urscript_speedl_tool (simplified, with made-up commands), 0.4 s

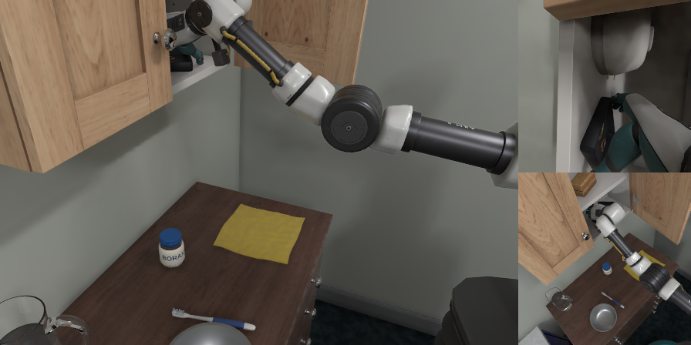R -191 221 859, -20 68 70, -97 -3 -25, 96, tips 15 -21 118, 21 115 119, 4 115 120, -13 116 116, -28 111 98. Camera 1551, 2 50 87, 100 -4 0

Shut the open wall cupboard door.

speedl(in_tool([-0.034, -0.002, -0.032, 0.00, 0.00, 0.02]), a=5)
rq_move(0)
set_thumb([0.000, 0.000, 0.000])
set_index([0.000, 0.000, 0.000])
set_middle([0.000, 0.000, 0.000])
set_ring([0.000, 0.000, 0.000])
set_little([0.000, 0.000, 0.000])
